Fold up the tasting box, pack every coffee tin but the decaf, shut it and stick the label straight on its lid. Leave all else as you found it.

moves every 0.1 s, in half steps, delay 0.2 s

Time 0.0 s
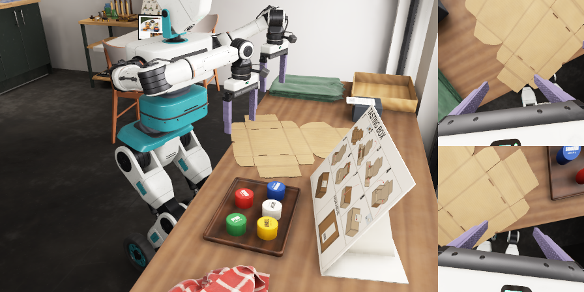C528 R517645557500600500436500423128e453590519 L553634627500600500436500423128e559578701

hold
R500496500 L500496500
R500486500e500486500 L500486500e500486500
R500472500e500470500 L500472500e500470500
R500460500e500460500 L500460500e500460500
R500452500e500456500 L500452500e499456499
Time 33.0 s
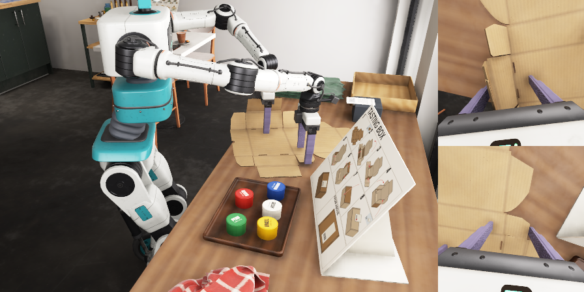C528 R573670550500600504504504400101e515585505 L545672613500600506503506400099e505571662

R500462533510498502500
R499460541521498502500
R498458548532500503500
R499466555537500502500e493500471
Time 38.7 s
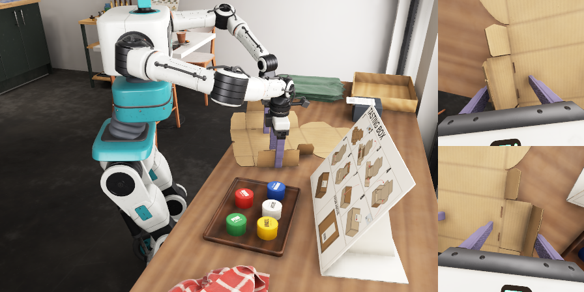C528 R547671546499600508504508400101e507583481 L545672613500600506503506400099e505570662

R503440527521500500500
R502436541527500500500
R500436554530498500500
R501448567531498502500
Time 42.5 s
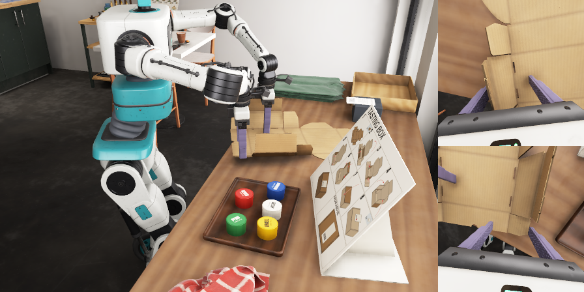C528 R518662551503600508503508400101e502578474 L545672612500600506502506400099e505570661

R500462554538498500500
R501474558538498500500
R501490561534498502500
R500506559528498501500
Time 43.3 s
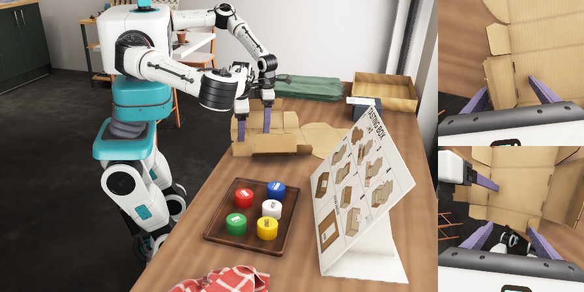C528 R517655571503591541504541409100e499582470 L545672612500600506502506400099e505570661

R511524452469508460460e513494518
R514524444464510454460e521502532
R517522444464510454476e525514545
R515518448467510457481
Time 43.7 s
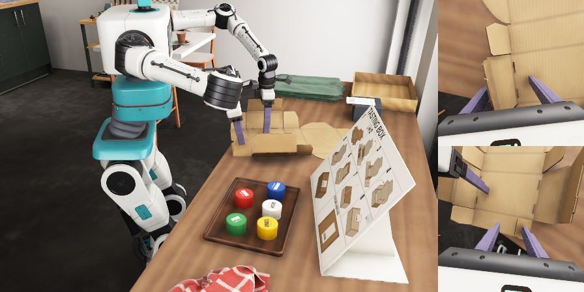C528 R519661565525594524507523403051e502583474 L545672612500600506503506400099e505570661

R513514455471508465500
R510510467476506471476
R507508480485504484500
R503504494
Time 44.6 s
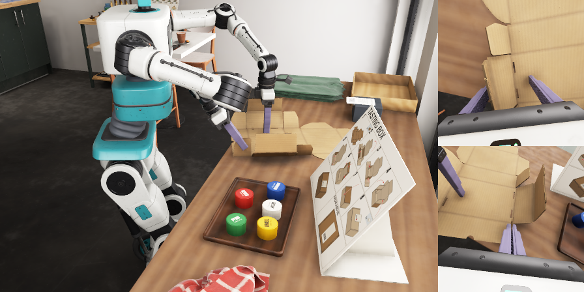C528 R522665553557582496502494400002e508590487 L545672612500600506503506400099e505570661

R521500497499500555500e497450476 L497486497
R523502498497500562500e502462490 L492450494504500502500
R523504498500502565500e505482506 L475416490497502500500
R521506500500502568500 L452404492489500499497
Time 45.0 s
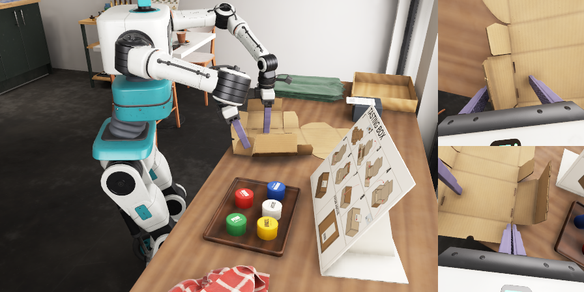C528 R524663553535594495505493400002e508582484 L545671612500600507503507400100e505569661

R520510501498502564500 L428410492478492496500
R520512501499502558500 L416424487469482493500
R518514502499502550500 L413448479462466488490e435472592
R515514502500502538500 L421472469460452488479
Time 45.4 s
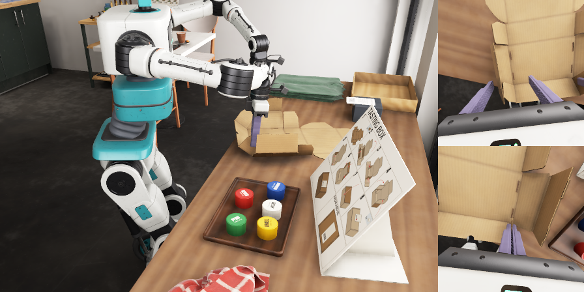C528 R529663553485599494507495400002e511581489 L535651610503600498505498400097e499557673

R508512503501502518500 L444494462455442498500
L468510459451436509488
L481520458450436513500
L486524458450436513489
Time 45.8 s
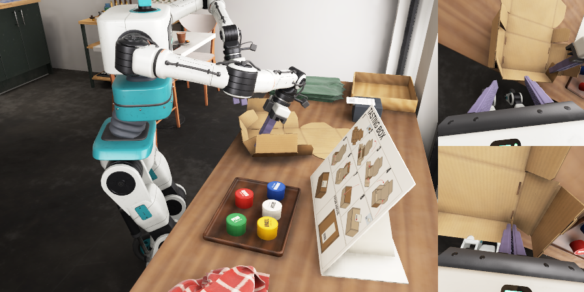C528 R532663553457590493508496400002e514586502 L518644604516595472536468412076e486556690

L491524460450434513500
L495522462453438513491
L499518469464454508500
L502516479476468506500
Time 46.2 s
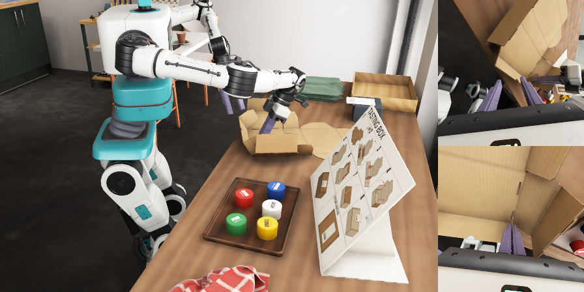C528 R532663553457590493508496400002e514586502 L515649595528581449573447457053e480571699

L504514480481476503500e476578500
L504514480481478503500e459604497
L511524476486480502500e458612487
L526546463493488501500e481606461
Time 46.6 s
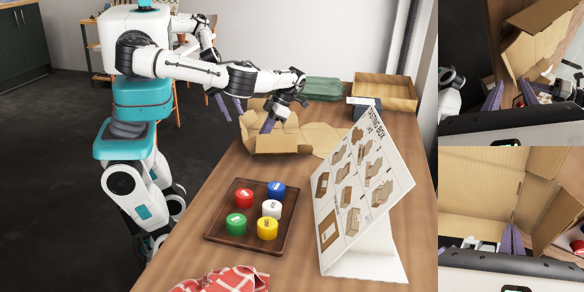C528 R532663553457590493508496400002e514586502 L515652588540570441584446493044e472595700

L532558449e497596446
L531554453e495580447
L523540469500500500460e493556460
L511520485500500500460e495526480
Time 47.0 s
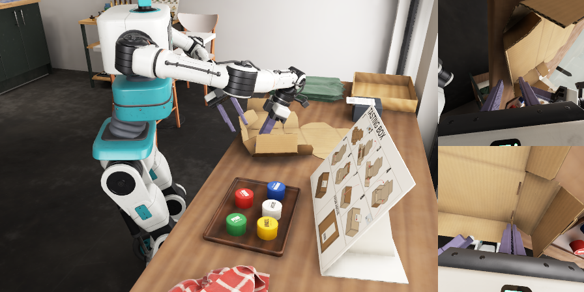C528 R532663553457590493508496400002e514586502 L519661581544568441585447502044e470611693

L502506496500500500460e497508494
hold
L500500500500500500460
hold
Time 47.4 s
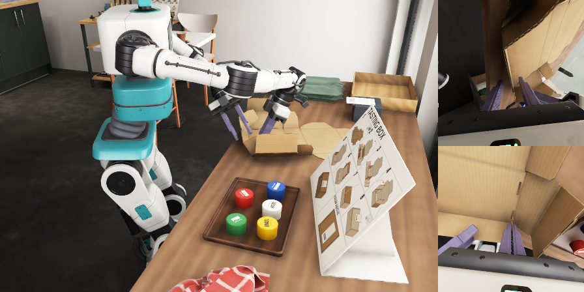C528 R532663553457590493508496400002e514586502 L522666577544568441585447503040e469619688

hold
R503510503501502501500
hold
hold
R503510503501502501520
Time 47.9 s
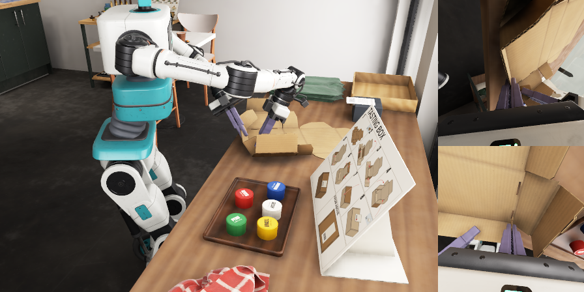C528 R532663553458590493509496400002e514586501 L523665577544568441585447503003e469619688

hold
hold
hold
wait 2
R503498503502502496500 L503502500500502508500
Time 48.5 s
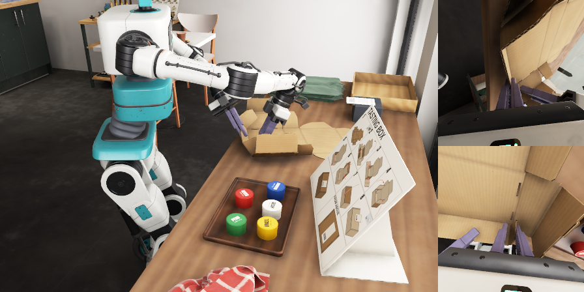C528 R532665553457590493508496400022e514586502 L522666577545567441584446503003e469619688

R507494502502502485500 L507502499500500521500e522490491
R510492502504504475500 L511502498500500535500e531488483
R511492503506504471500 L513502499501498548500e545480478
R511492506506504471500 L516502499500498551500e551474476
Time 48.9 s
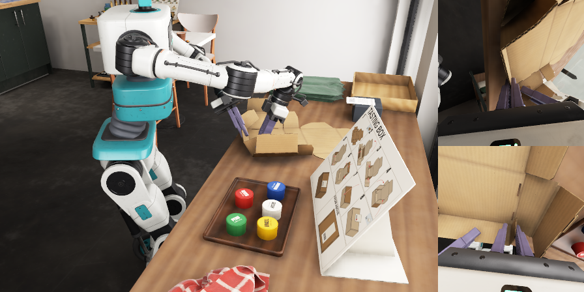C528 R533664553465593495507497400022e513585499 L523665577538571440589455503003e471618687

R511492506505504476500 L514504501501498548500
R513482505504508478508 L511506501501498540500
R521456505500522473500 L508508500501498531500
R531438507497540473530 L506508500502500523500
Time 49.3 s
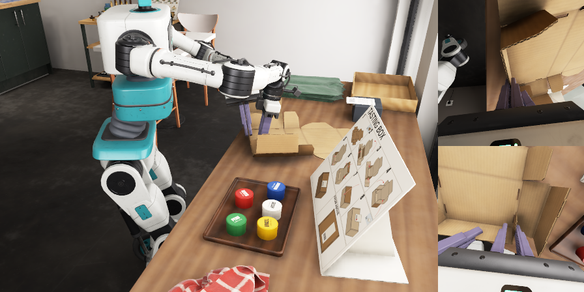C528 R535662555485599500503500400022e511581490 L527664576511579439599488503003e480613683

R546446506498562486500 L501512501
R558464507499576496524e510482523 L499516501
R563476504500582500500e513482529
R565484500500582500504
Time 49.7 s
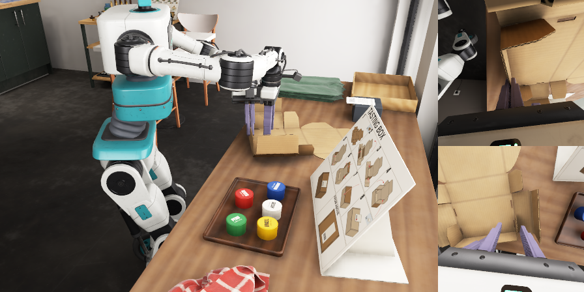C528 R543650556500600500466500406063e510576488 L528664576502579439600500503003e484612679

R561496493500582500500
R557506489500582500500
R556514484501582499500
R557516483501580499500e507508523
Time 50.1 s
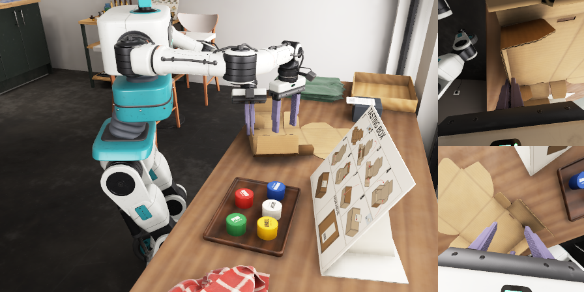C528 R557648555500600500417499444077e513574494 L528664576502579439600500503003e484612679

R556518481499580499500e507504529
R550526484499574499503e506510527
R540544488500552497500e505522523
R529556493501530499500e502528520
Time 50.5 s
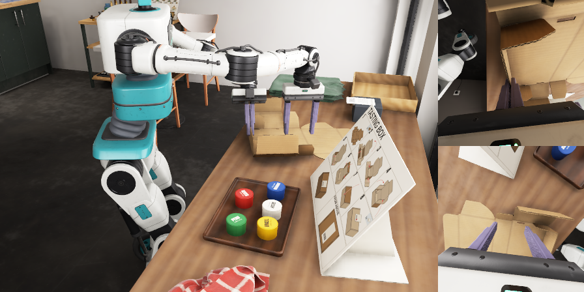C528 R569651552500600500400500502077e514575500 L528664576502579439600500503003e484612679

R513560496500514500500
R497552500
R483528499
R479504500
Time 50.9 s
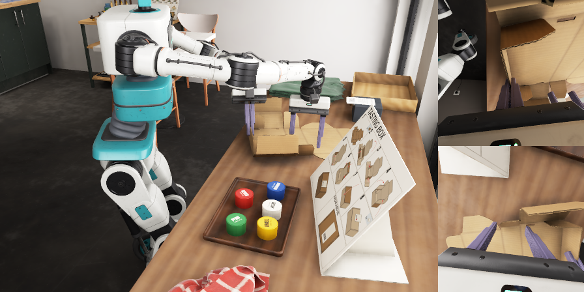C528 R573663550499600500403499523080e515581505 L528664576502579439600500503003e484612679

R482490501500496500500
R480486505501494501500
R478482506501492501500
R477480507500492503500
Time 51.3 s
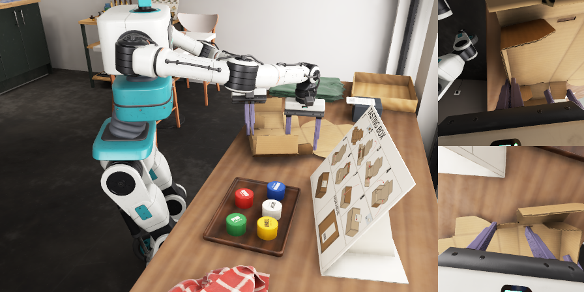C528 R570663551501600500402501521081e514582501 L527664576501579439600501502003e484612679

R471480507500490503500 L501516501503496503500
R467480508500490503500
R461482508498490504500
R459486508500490506500
